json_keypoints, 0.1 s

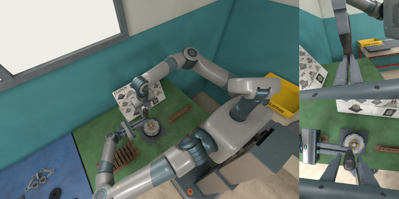R 425 274 314, 0 0 -100, -4 -100 0, 46. L 425 276 229, -5 -100 -3, -100 5 0, 6. Base. Camera -1 473 1065, 53 -30 -80, -57 -82 -8
{"right": {"points": [425.1, 273.5, 434.3, 426.3, 306.7, 314.4, 423.4, 240.9, 314.2]}, "left": {"points": [430.8, 395.5, 232.8, 412.1, 276.4, 228.7, 438.3, 275.1, 228.7]}, "base": [0.0, 0.0, 0.000]}

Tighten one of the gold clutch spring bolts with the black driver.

{"right": {"points": [425.8, 273.4, 422.2, 427.0, 306.8, 302.3, 424.0, 241.0, 302.1]}, "left": {"points": [431.1, 395.5, 232.6, 415.5, 276.1, 228.7, 435.5, 275.2, 228.7]}, "base": [0.1, 0.0, 0.000]}
